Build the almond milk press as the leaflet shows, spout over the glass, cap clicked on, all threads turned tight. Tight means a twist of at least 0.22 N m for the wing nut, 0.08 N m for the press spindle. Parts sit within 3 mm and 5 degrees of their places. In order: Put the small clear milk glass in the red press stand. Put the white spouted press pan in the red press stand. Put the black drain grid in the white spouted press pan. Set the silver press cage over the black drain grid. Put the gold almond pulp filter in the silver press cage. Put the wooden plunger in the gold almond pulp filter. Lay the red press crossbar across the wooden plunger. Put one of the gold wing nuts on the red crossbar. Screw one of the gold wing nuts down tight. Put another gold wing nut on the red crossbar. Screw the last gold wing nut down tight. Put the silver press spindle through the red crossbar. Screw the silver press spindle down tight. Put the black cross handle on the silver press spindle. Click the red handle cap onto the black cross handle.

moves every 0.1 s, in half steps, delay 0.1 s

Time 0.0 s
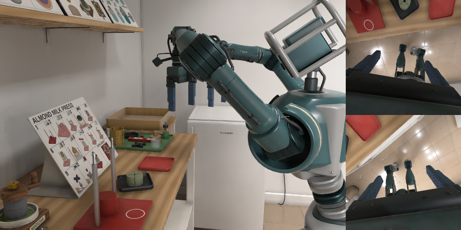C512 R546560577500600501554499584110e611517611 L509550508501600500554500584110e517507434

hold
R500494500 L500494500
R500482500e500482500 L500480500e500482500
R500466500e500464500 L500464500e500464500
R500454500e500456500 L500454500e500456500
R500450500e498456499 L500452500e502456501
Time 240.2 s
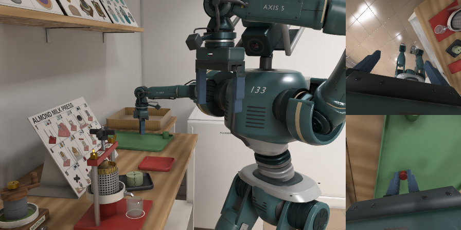C512 R462614665499600500529500404019e532555638 L526535432500600501447500585110e596492408

R496462407501492498500
R497468400500490500500
R498468395498490499500e503502500
R498470395498490499500
R495470395498490499500
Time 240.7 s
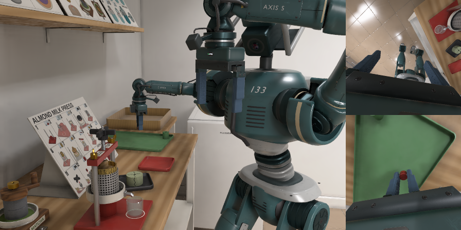C512 R461603641500600501537501407019e536554639 L526534432500600501447500585110e596491408

R495470395498490499500
R495470395498490499500
R498470395498492499500
R497470394497492500500
R495470395498490499500
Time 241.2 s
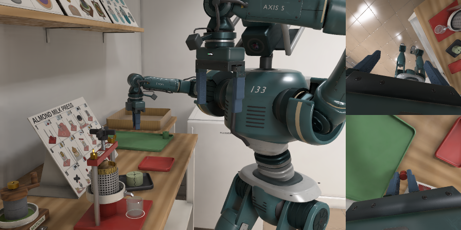C512 R460594612500600501545501411019e529551638 L526535432500600501447500585110e596491408

R495470395498490499500
R497470397498490499500
R497470397498490499500
R498470395500490500500
R498470395500490500500
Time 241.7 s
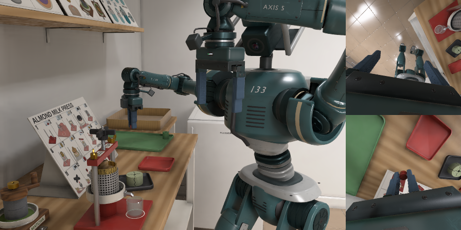C512 R459585583500600501553500415019e511547634 L526534432500600501447500585110e596491408

R497470397498490499500
R497468397498492499500
R497468397499492502500
R496470398499490502500e430472434
R495470395500490500500
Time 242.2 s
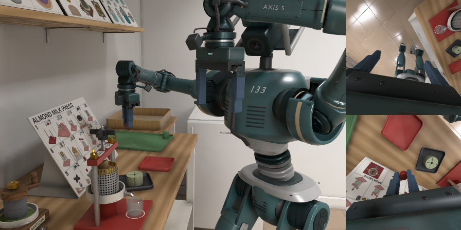C512 R458577554500600501560501420019e489541619 L526535432500600501447500585110e596491408

R497468397500490500500
R497470397498490499500
R496470398497492500500
R496470398499492502500
R497468397500490500500e468468403
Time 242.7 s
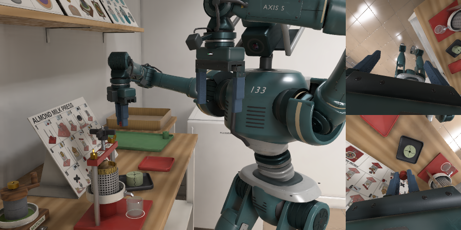C512 R457568526500600501567500426019e472533596 L526534432500600501447500585110e596491408

R497470397500490500500e478464404
R498470398497490500500e484470402
R498468395497490500500e493468401
R497470397499490502500e501466401
R497470400499490502500
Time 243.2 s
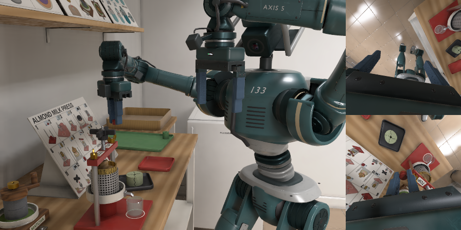C512 R456560497501600501574500432019e466524568 L526534432500600501447500585110e596492408

R498472408499492502500
R498480429500494500500e518478428
R497488455500496500500e518476458
R497494479e512484484
hold
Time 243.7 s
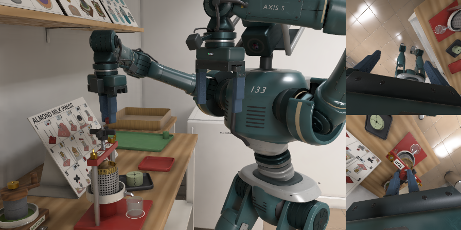C512 R455553475500600501578500438019e470517545 L526535432500600501447500585110e596491408

hold
hold
R492500493
R486500485499500502500
R484502481
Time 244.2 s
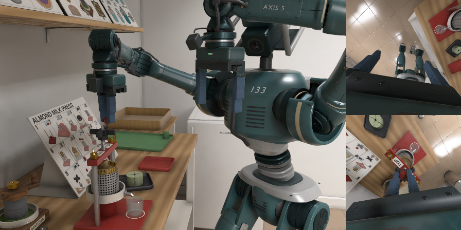C512 R454553474500600501578500438019e470516544 L526534432500600501447500585110e596491408

R486504483
R492506491
R497510497
R500514500
R500516500
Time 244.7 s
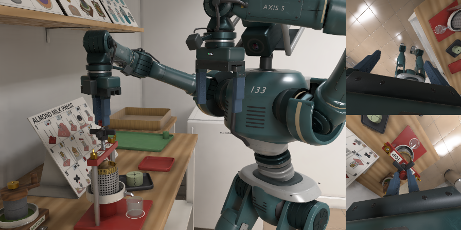C512 R452554470499600500578500438019e471517540 L526535432500600501447500585110e596491408

R499518502
R499516502
R499518502
R499522502501500498500
R499522502
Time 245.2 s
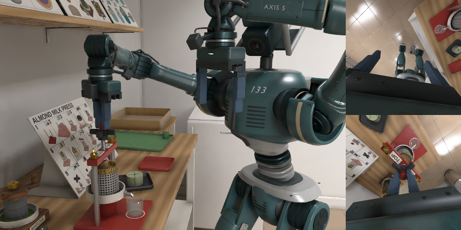C512 R452557470499600499578501438019e470518541 L526534432500600501447500585110e596491408

hold
hold
R497516500
R499510502
R499504502
R499498502
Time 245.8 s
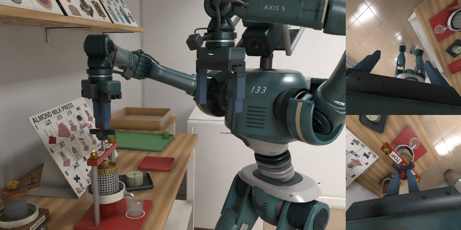C512 R452557470499600500578500438019e470518541 L526535432500600501447500585110e596492408

hold
hold
hold
R499496502501500498515
hold
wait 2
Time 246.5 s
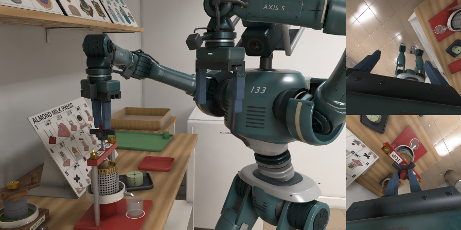C512 R452556470500600500578500438029e471518541 L526534432500600501447500585110e596491408

hold
hold
R500494500
R502482501
R515478507
R534482519
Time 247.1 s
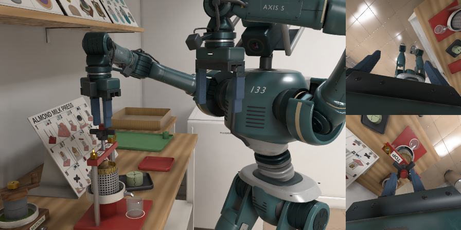C512 R452554471500600500578500438034e471517540 L526534432500600501447500585110e596491408

R553490530
R571496543
R583500548500500500500
R587502549
R584502549
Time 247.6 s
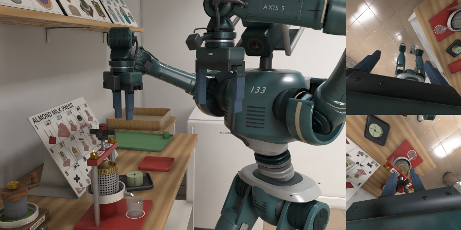C512 R468552480499600500578500438034e469515552 L526534432500600501447500585110e596492408

R583502548
R571500540
R547500528e504490520
R527500515e504492511
Re502496504
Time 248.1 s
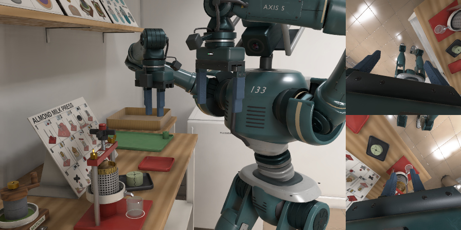C512 R487552491499600500578500438034e470513562 L526534432500600501447500585110e596492408

hold
hold
hold
hold
hold
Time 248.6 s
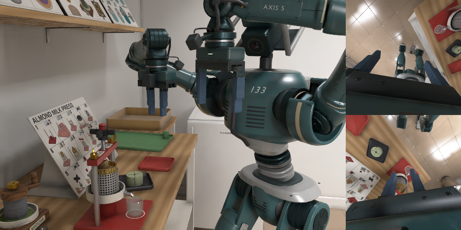C512 R489552491500600500578500438034e470513562 L526534432500600501447500585110e596492408

hold
hold
hold
hold
hold
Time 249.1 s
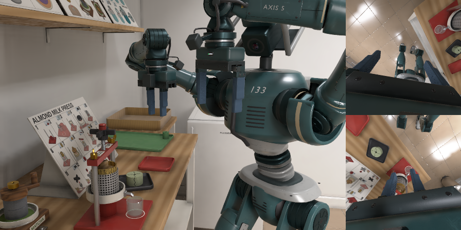C512 R489552491500600500578500438034e470513562 L526534432500600501447500585110e596491408

done
